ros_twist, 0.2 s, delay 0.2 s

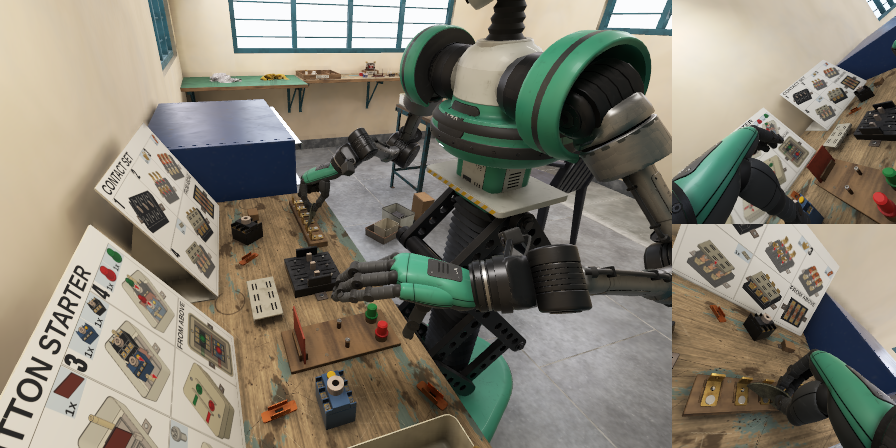R 374 -196 60, 9 -9 -99, 87 -48 12, 0, tips 14 40 123, 21 52 124, 4 52 124, -10 43 56, -22 42 51. L 424 304 157, 45 -31 -84, -69 48 -54, 96, tips 15 12 123, 21 -106 124, 4 -106 125, -13 -107 122, -28 -104 102. Base. Camera 607 627 504, -30 -81 -50, -94 33 2

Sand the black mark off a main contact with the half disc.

right_twist: {linear: {x: -0.008, y: -0.019, z: 0.000}, angular: {x: 0.00, y: 0.00, z: 0.00}}
right_gripper: {position: 0.000}
right_thumb: {thumb_x: 0.000, thumb_y: 0.000, thumb_z: 0.000}
right_index: {index_x: 0.000, index_y: 0.000, index_z: 0.000}
right_middle: {middle_x: 0.000, middle_y: 0.000, middle_z: 0.000}
right_ring: {ring_x: 0.000, ring_y: 0.000, ring_z: 0.000}
right_little: {little_x: 0.000, little_y: 0.000, little_z: 0.000}
left_twist: {linear: {x: 0.000, y: 0.000, z: 0.000}, angular: {x: 0.00, y: 0.00, z: 0.00}}
left_gripper: {position: 0.096}
left_thumb: {thumb_x: 0.000, thumb_y: 0.000, thumb_z: 0.000}
left_index: {index_x: 0.000, index_y: 0.000, index_z: 0.000}
left_middle: {middle_x: 0.000, middle_y: 0.000, middle_z: 0.000}
left_ring: {ring_x: 0.000, ring_y: 0.000, ring_z: 0.000}
left_little: {little_x: 0.000, little_y: 0.000, little_z: 0.000}
cmd_vel: {linear: {x: 0.000, y: 0.000}, angular: {z: 0.00}}
